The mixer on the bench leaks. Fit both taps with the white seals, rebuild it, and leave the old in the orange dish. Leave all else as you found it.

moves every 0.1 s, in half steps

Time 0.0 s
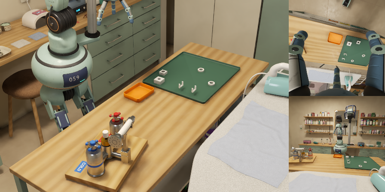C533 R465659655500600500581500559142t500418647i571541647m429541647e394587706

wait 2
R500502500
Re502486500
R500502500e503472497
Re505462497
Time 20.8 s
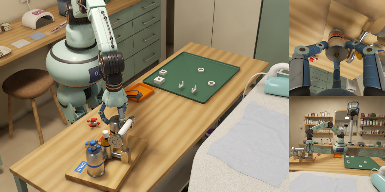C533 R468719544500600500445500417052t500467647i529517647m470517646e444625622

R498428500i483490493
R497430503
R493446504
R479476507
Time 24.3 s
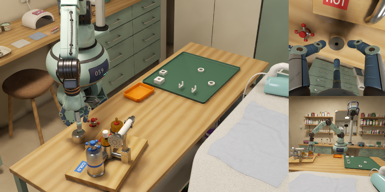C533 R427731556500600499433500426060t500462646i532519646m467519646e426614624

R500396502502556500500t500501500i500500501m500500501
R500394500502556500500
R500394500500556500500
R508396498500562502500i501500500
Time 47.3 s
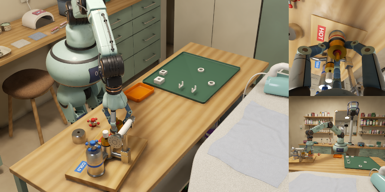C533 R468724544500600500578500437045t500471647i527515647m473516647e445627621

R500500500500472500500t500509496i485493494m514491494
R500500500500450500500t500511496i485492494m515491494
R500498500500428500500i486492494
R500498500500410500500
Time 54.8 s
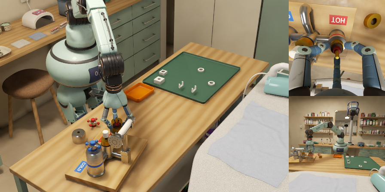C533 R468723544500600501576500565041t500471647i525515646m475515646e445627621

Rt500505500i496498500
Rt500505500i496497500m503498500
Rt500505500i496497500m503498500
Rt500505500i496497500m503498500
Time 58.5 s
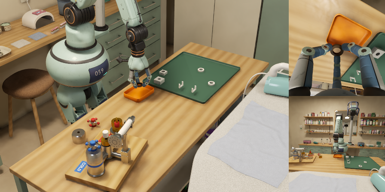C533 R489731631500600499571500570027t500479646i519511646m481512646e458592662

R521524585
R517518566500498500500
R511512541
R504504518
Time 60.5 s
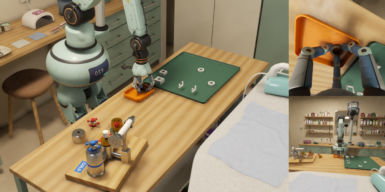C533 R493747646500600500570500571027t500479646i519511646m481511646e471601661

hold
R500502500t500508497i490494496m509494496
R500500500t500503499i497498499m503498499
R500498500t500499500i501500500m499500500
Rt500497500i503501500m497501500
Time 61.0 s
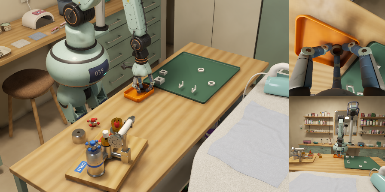C533 R492747646500600500570500571029t500478646i519512646m480512646e471601662

Rt500497500i503501500m497502500
hold
Rt500498500i502501500m500501500
R500498500t500498500m499500500
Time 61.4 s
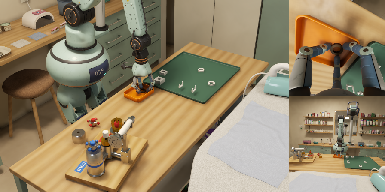C533 R492747646500600500571500571035t500475646i522513646m478514646e471601662

R500482500
R500464500500498500500t500496500i503502500m497501500
R500446500
R502438502
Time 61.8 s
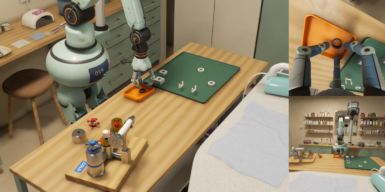C533 R493738646500600500570500571041t500471647i525514646m475514646e466596665

R515444503
R534454505
R561478509
R587496514
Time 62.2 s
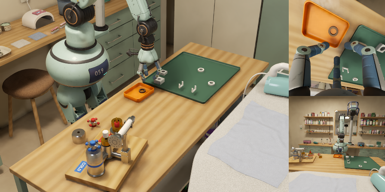C533 R503730647500600500570500571043t500470647i525515646m475515646e464592670

R600506515
R603506514
R605506514
R608504515
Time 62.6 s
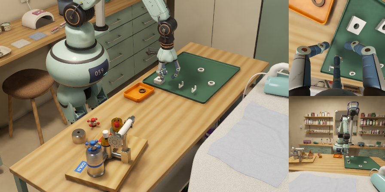C533 R523732650499600500570500571043t500470647i525515646m475515646e475599672

R606504515
R606506515
R605506514
R605506514
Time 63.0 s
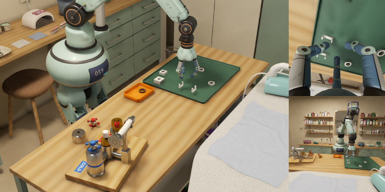C533 R549733654499600500570500571043t500470647i525515646m475515646e486610674

R606506515
R603506514
R602506514
R595504514
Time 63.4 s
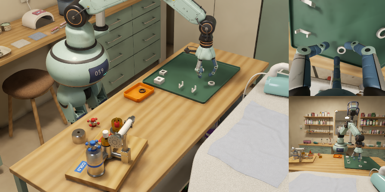C533 R571734657499600500570500571043t500470647i525515646m475515646e497626676

R572502509
R546502506
R523502503
R508500500
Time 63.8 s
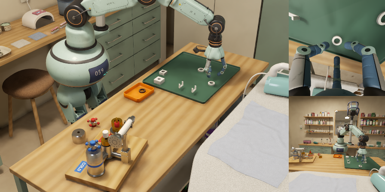C533 R580735658500600500570500571043t500470647i525515646m475515646e503636678

hold
hold
R500516500
R498532500
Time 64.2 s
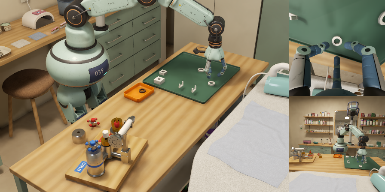C533 R580737659500600500570500571043t500470647i525515646m475515646e503637678

R498542500
R500546500
R500544500
R500536500
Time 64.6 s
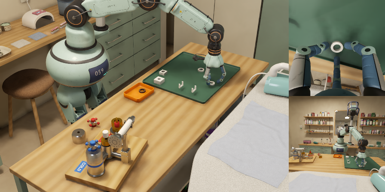C533 R580746659500600500570500571043t500470647i525515646m475515646e505643677

R500520500
hold
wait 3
Rt500505500i496498500m504498500
hold
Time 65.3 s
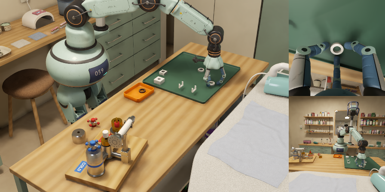C533 R580748659500600500570500571042t500471646i525515646m475514646e505644677

hold
Rt500505500i496498500m504498500
Rt500505500i496498500m504498500
Ri496498500m504498500
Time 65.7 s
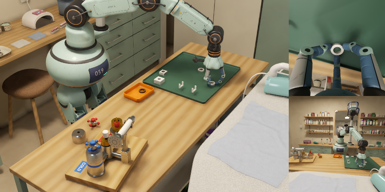C533 R580748659500600500570500571031t500477647i520512646m480512646e505644677

Rt500499500i501500500m501499500
Rt500503498i496497498m504498498
Rt500505498i493496497m507496497
Rt500506498m506496497
hold
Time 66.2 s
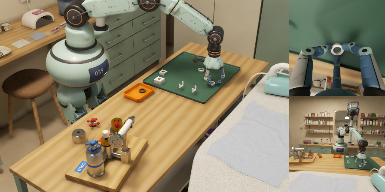C533 R580748659500600500570500571028t500479646i519512646m481511646e505644677

hold
R500488500m506497498
R500474500
R500464500
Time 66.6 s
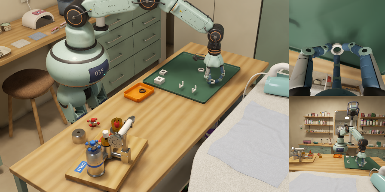C533 R580745659500600500570500571028t500479646i519512646m481511646e504642677

R500462500
R500456500
R500452500
R500456500
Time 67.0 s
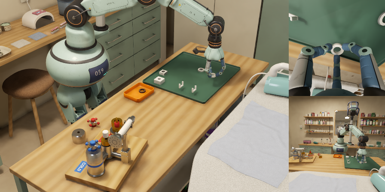C533 R580735659500600500570500571028t500479646i519512646m481511646e503636678

R500466500
R500484500
hold
R500500500
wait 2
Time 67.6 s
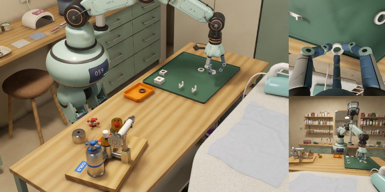C533 R580731659500600500570500571028t500479646i519512646m481511646e502634678

B500497500
B500493500
B500488500
B499483500
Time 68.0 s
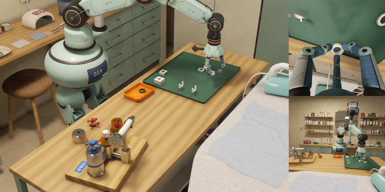C533 R578731656500600500570500571028t500479646i519512646m481511646e500634676

Ri494495497m506498497 B499478500
B500474500
B500470500
B500467500
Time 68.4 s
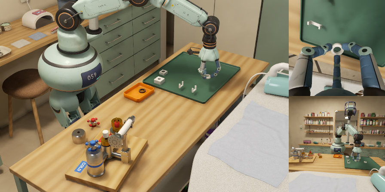C533 R570731646500600500570500571028t500479646i520511646m482511646e493634667

B499466500
B499465500
B500464500
B500464500
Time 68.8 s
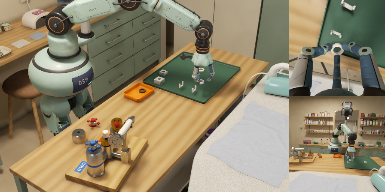C533 R561731634500600500570500571028t500479646i520511646m482511646e484634655

B499464500
B499466500
B500468500
B500471500
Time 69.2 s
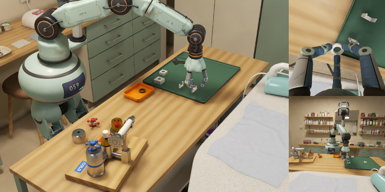C533 R551731622500600500570500571028t500479646i520511646m482511646e475634643

Ri493497497m505497498 B500475500
B500479500
B499482500
B499487500
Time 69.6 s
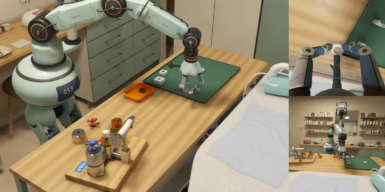C533 R546731615500600500570500571028t500479646i519511646m481511646e469634635

B500493500
hold
hold
hold
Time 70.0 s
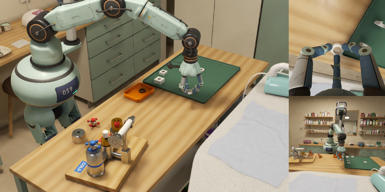C533 R546731614500600500570500571028t500479646i519511646m481511646e468634633

hold
hold
hold
hold
R487494488
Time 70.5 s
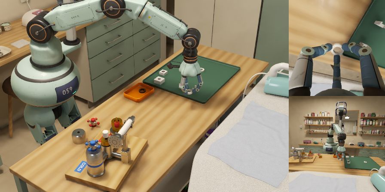C533 R546731614500600500570500571028t500479646i519511646m481511646e468634633

R470488474500498500500
R452482457
R438476444500498500500
R431472437500496500500
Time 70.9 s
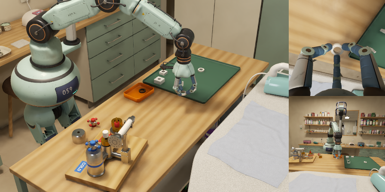C533 R536728605501600500569500572028t500479646i519511646m481511646e462625629

R426470434500496502500
R426472434500496502500
R426472434
R426472434498496502500
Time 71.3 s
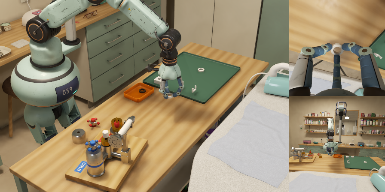C533 R522722593501600500567499574028t500479646i519511646m481511646e452613623

R426470434
R428472434500496500500
R426472432500496500500
R427472436500496502500
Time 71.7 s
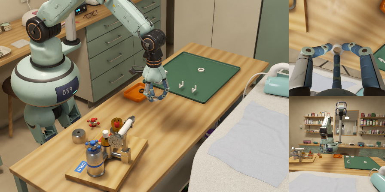C533 R504715576501600500565499576028t500479646i519511646m481511646e442606617

R426470434
R426470434500496502500
R426472434i494496497m505498498
R426472434498496500500
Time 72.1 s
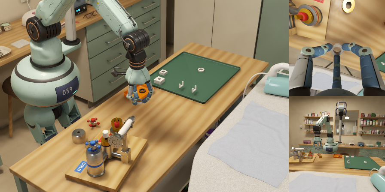C533 R487708562500600501563499578028t500479646i519511646m481511646e432601612

R428472436
R431472437500496500500
R436476442
R452482457
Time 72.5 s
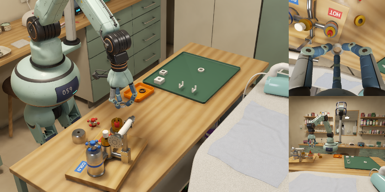C533 R472703548501600501561499580028t500479646i519511646m481511646e424598608

R469486472498498502500
R485494487
R497498497
hold
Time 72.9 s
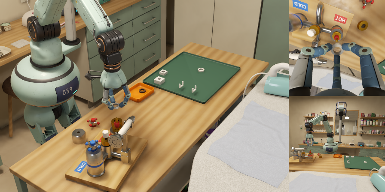C533 R468701544500600500560500580028t500479646i519511646m481511646e422598607

hold
hold
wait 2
R500502502
hold
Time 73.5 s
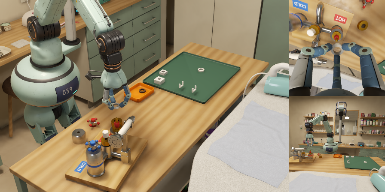C533 R468701544500600500560500580028t500479646i519511646m481511646e422598607

hold
hold
R500512498
R502526498
R502540498
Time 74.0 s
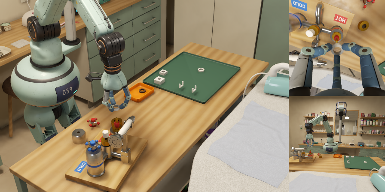C533 R468704544500600500560500580028t500479646i519511646m481511646e423599606

R502548500
R500550500
R500544500
R500534498
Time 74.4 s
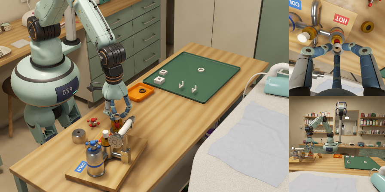C533 R468714544500600500560500580028t500479646i519511646m481511646e425603603

R500526500
R500514500
R500504500
hold
hold
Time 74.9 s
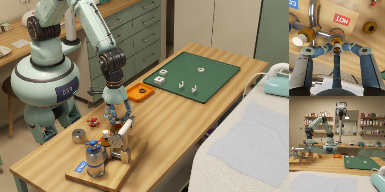C533 R468718544500600500560500580028t500479646i519511646m481511646e426605602

R498504500
R498510498500502498500
R498512498
R498512500500500500500
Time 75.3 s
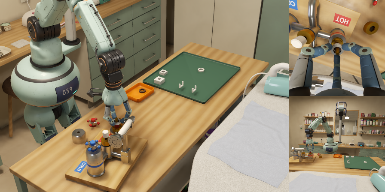C533 R468719544500600500561500580028t500479646i519511646m481511646e426605601

R500508500
hold
Ri494496498m505499499
hold
Rt500504499i495497499m503499500
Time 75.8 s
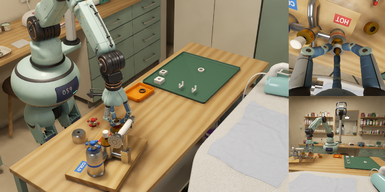C533 R468720544500600500560500580028t500479646i520512646m481511646e426605601

R502502502t500501500i498499500m501499500
Rt500499500i501500500m499500500
R502500502t500498500i502501500m498501500
R502496502m499501499
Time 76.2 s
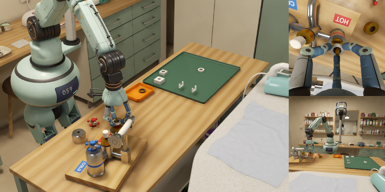C533 R468720544500600500560500580031t500477646i521512646m480511646e426605601

R502490500
R500486500i497498501m502499501
R500486500t500511496i486492494m513492495
R500490500t500518492i478487488m521488489
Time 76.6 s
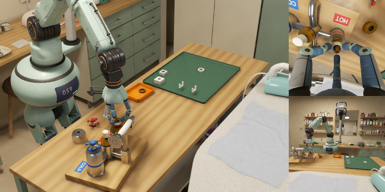C533 R468717544500600500560500580027t500478646i519511646m482511646e426604602

R500494500t500503501i497499501m502499501
R500496500t500500501i499499501m501499501
Rt500494503i503502503m495503504
Rt500497502i505503503m495503503
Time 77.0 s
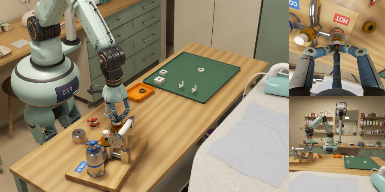C533 R468716544500600500560500580011t500485645i511506644m489506644e425604602

R500502500
hold
R500502500
hold
hold
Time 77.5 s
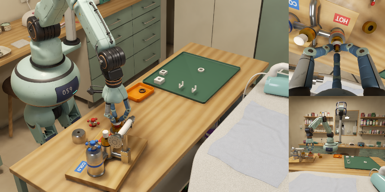C533 R468716544500600500560500580020t500482647i516509647m485509646e426604602

hold
R500506500
R500514500
R500516500
R500518500
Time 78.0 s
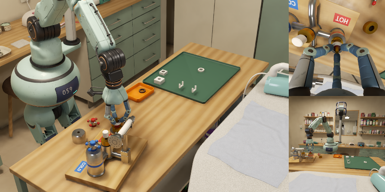C533 R468718544500600500560500580020t500482647i516509647m485509646e426605602

R500524500
R500524500
R500524500
R500524500t500499500
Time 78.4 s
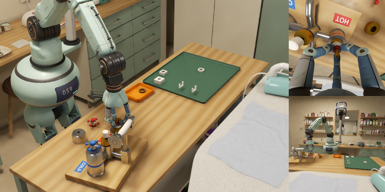C533 R468722544500600500560500580020t500482646i516509646m484509646e427606600

R500522500i500499500
R500526500
Rm500501501
Ri500500502
hold
Rt500500501
Rt500491501i507504503m492505501
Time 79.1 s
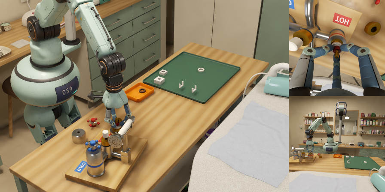C533 R468722544501600499560500580020t500482646i516509645m484509646e427607600

R500512498t500487501i511506503m489507501
R500502498t500486501i513507503m488508501
R500498498i514507504m494504500
Rt500501500i503502500m500500499
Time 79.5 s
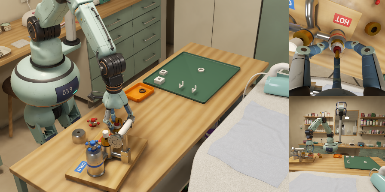C533 R468722544500600500560500580047t500468647i528516648m473516647e427607600

R500496502i498499499
hold
hold
hold
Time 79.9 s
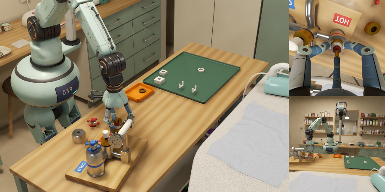C533 R468722544500600500560500580041t500472647i525514647m475514646e427606601

R500484500
R500464500
R498444500500498500500
R498432502500494502500t500494500i505503500m495503501
